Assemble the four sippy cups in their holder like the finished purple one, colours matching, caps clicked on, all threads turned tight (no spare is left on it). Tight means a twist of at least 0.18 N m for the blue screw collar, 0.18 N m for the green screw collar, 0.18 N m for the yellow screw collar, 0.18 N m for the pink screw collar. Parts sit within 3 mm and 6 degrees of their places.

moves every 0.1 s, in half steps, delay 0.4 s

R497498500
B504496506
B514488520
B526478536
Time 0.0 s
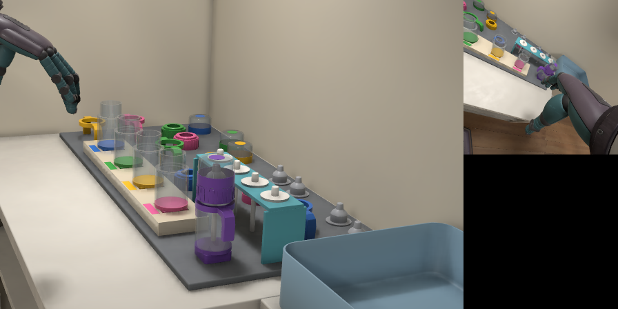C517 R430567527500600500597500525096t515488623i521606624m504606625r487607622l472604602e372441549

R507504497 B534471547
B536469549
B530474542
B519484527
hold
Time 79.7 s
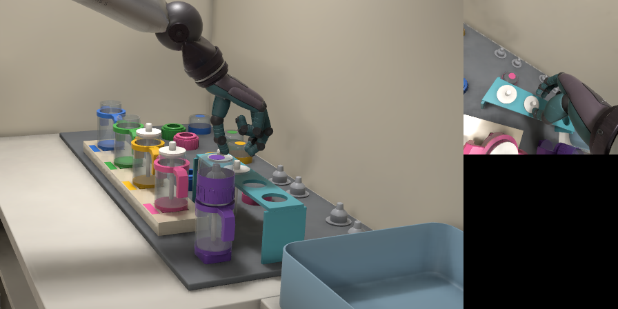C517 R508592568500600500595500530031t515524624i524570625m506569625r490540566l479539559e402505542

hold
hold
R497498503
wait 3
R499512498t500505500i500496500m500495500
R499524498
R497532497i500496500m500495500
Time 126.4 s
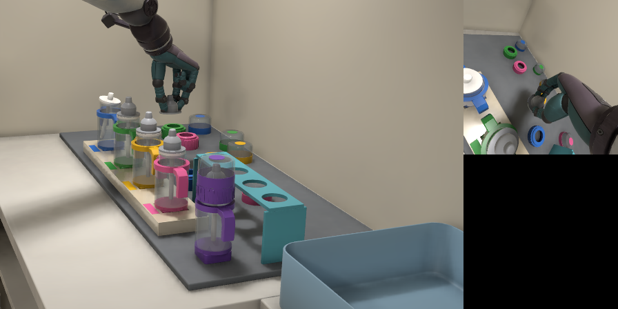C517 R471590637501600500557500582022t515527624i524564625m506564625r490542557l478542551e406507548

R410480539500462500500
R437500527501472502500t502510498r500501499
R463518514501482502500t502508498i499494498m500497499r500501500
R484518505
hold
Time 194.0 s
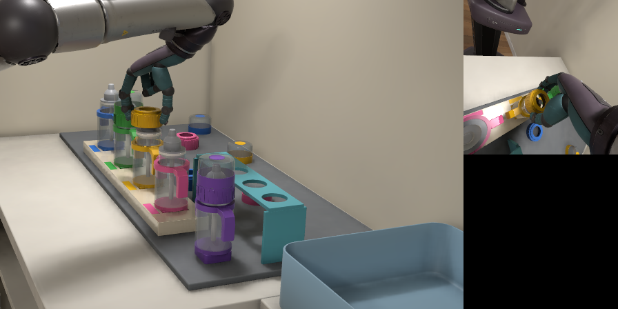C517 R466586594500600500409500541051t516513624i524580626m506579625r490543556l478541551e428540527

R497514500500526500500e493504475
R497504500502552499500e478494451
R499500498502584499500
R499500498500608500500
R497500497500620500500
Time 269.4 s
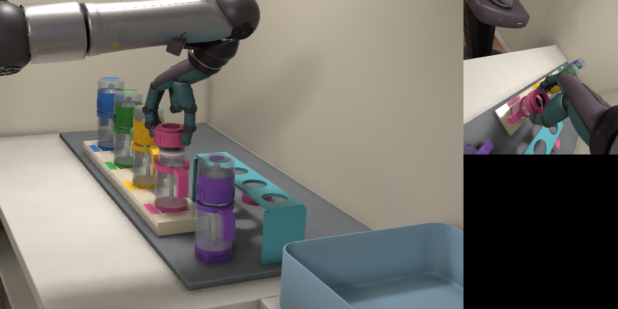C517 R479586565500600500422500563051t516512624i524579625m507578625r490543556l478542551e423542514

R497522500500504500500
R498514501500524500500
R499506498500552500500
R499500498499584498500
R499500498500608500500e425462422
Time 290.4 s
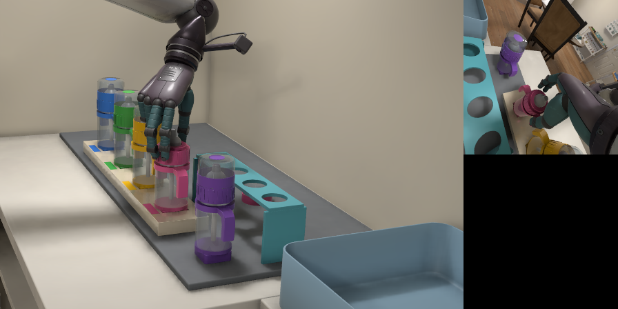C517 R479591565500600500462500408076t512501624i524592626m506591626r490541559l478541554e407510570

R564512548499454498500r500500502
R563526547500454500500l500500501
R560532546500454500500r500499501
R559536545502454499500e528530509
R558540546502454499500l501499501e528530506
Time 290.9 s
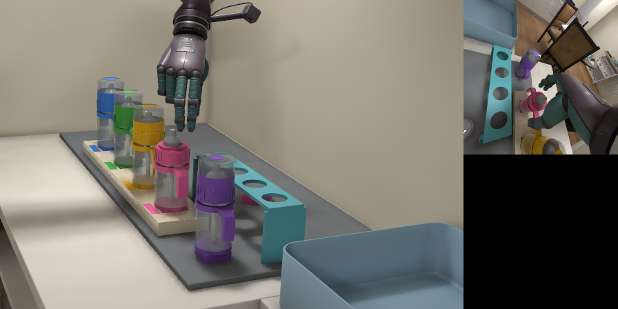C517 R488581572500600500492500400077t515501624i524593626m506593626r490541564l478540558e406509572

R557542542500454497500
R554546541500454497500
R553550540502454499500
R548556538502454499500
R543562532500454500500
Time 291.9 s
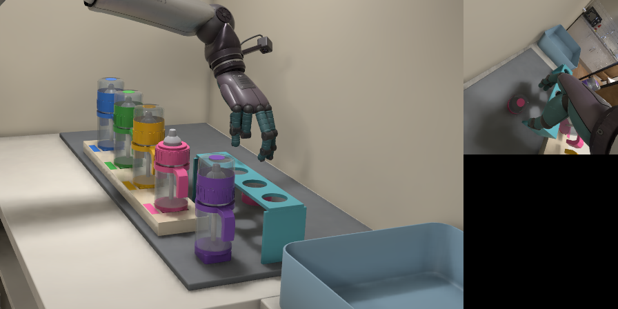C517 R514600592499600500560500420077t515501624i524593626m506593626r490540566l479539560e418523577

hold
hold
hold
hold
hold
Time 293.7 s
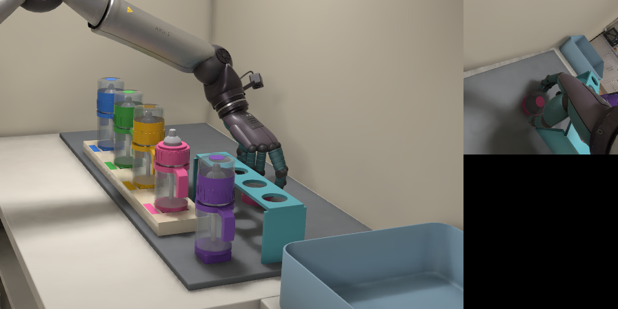C517 R518618594500600500576500435065t515508624i524588626m506587626r490540566l479539560e422528576

R499494498t500504500i500495500m500495500
R499474498500496500500t500499500i500495500m500500499
R497448500500492500500i500495499
R493416495500486500500t500505500i499498500m500496499
R488394492500480500500t501519498i499494499m500491499r500501498l500500498
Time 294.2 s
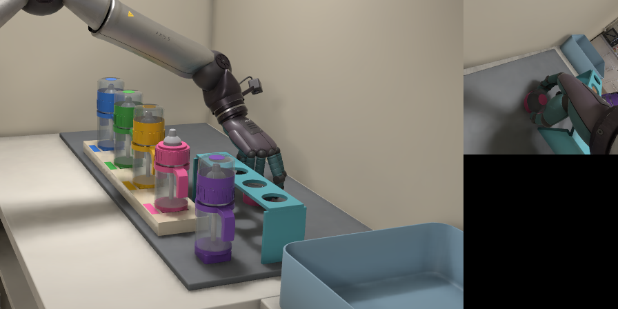C517 R518619594500600500576500435053t515513624i524582626m506580626r490540566l479539560e422529576

R482380484500476500500t502530494i499489498m500486497r500500497
R472376478501474502500t502530493i499487498m500486496l501500497
R458382467501472502500t502529493i499485498m499484496r500500497l501501497
R446390459500472500500r500500497e429424437
R431404445500472500500r500500497l500500498
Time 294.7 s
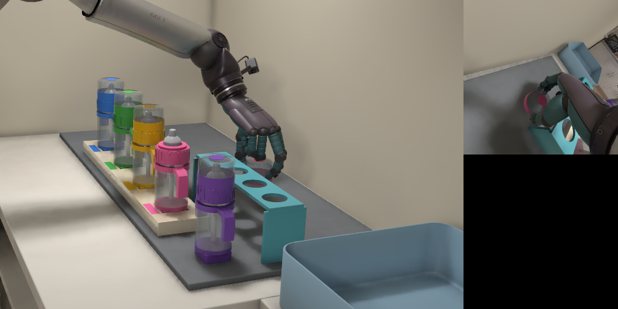C517 R517607594500600500581499441050t515514624i524579625m506578625r490540566l479539559e418522573

R420420439500474500500r500500497l500500498
R410438429501474502500
R404454426501474502500t502529493r500501497l500501498
R403472424500474500500
R407492429500474500500
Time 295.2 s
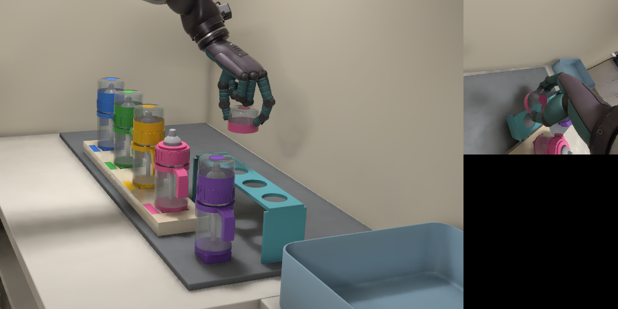C517 R508581586500600500591500459046t515516624i524577625m506577625r490540561l479540555e403505560

R424522443500476500500r499501498l500501498
R446546459500480503500
R471556477500486503500
R487550490r500502499l500501499
R496532498
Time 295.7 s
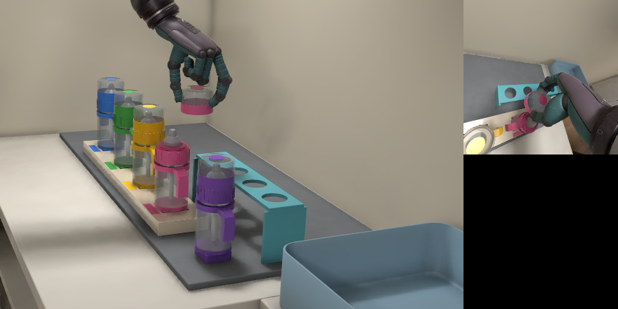C517 R487572570501600500598499479046t515516624i524577625m506577625r491541558l479540553e378492550

hold
R499502498
hold
hold
R496502498497500500500
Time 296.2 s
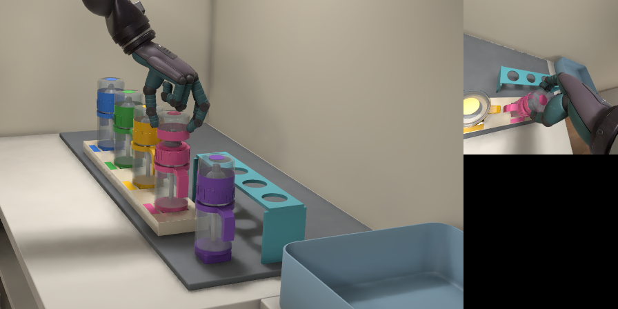C517 R480582565500600500599500489047t515516624i524578626m506578625r490543556l478542551e375491548

R496506498496500498500
R494512499
R497518500
R497526500
R499528498
R499528498
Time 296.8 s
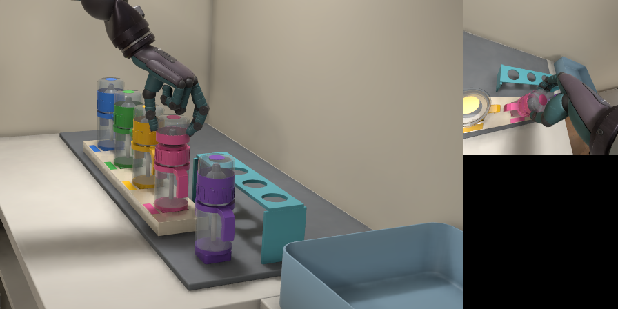C517 R480583565500600498599500489047t515516624i524578626m506578626r490543555l478542550e375491548

R497534497
R497534497
hold
hold
hold
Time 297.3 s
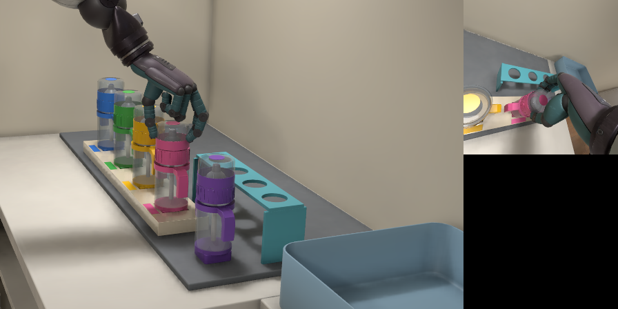C517 R480586565502600498599498489047t515515624i524577625m506577625r490543555l478542550e377491549

R497516497
R496504498
R497498497
R497494497
R497494497
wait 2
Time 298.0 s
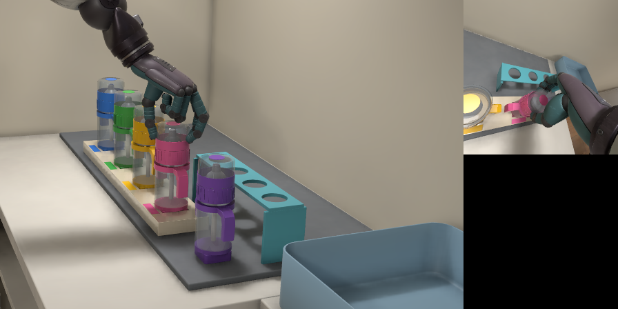C517 R480586565501600498599499489047t515515624i524577625m505577625r490543555l478542550e377492549

Rt501523496i498489498m500488497
R497496497500498500500t500508499i499496499m500496499
Rt500499500i500501500m500501500
R496492498t500497500i500503500m500503500
R497476500t500495500i500505500m500505500
R496456498500502500500t499488500i500513500m500513500r500498504l500498504
R485438497t499491500i499511500m500511500l501497504
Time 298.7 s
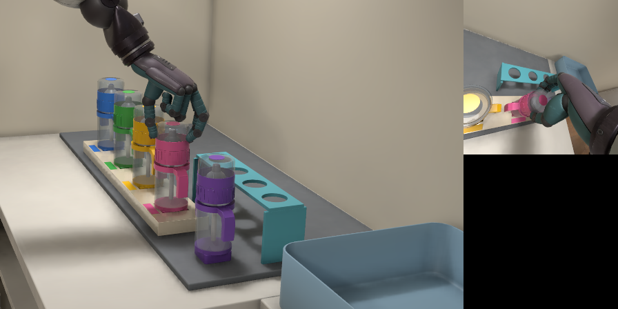C517 R480586565501600498599499489048t515514624i524577626m506577625r490543555l478542550e376491549

R469428497501502502500i499506500m500506500r500498507l500499504
R443428492t500499500r500500504l500500502
R422434489503500500500t500501500m501499500r500500503l500500502
R413444488r500500502
R417454490503500500500r500500502l500500502
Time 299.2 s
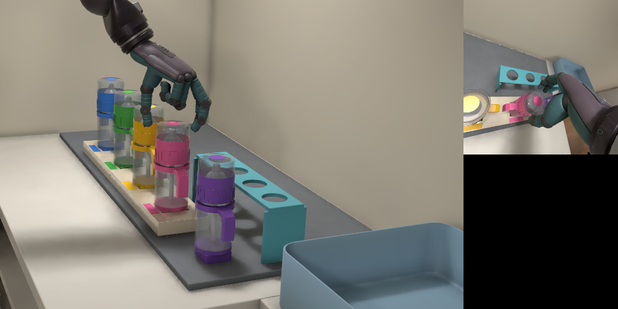C517 R479579564501600498599499489071t515504625i524590626m506589625r490541558l478540553e372490549

R434470491r500500502
R453482492r500500502l501500502
R472492494l501500502
Rr500499501
Rl500500501
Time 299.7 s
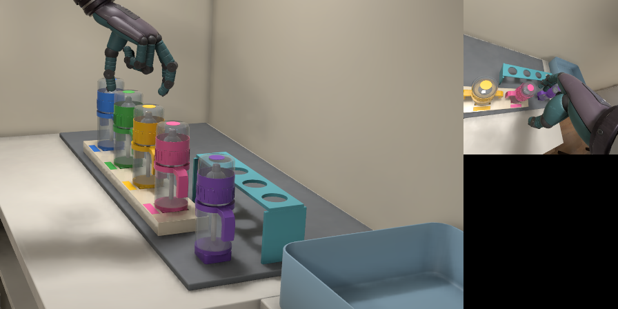C517 R463565563501600499599499489072t515504625i524590626m507590625r490541564l478540556e351488553

Rl500499501
hold
hold
hold
hold
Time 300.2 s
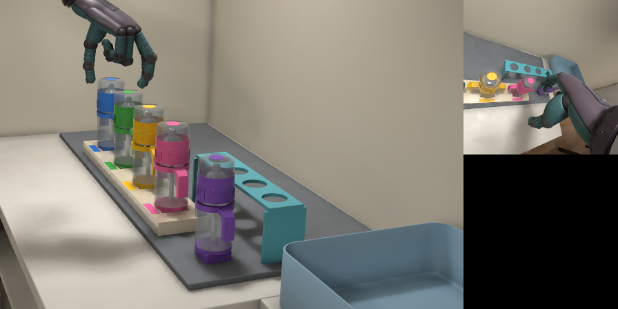C517 R457563562500600500599500489072t515504625i524590626m507590625r490540566l479540559e344489555

hold
hold
hold
hold
hold
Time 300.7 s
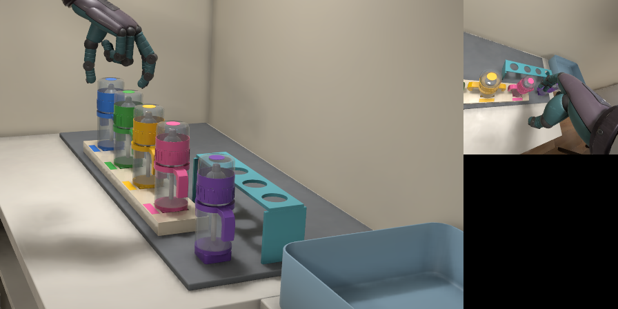C517 R457563562500600500599500489072t515504625i524590626m507590625r490540566l478539560e344489555

hold
hold
hold
hold
hold
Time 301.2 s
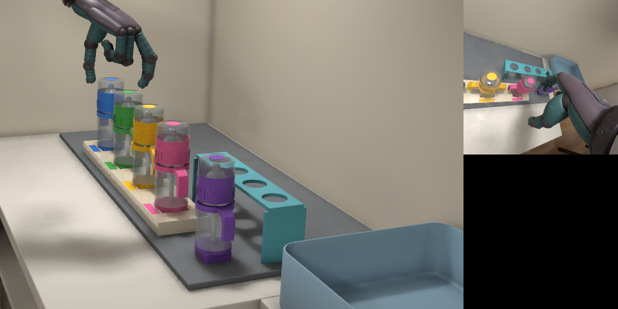C517 R457563562500600500599500489072t515504625i524590626m507590625r490540566l478539560e344489555

done
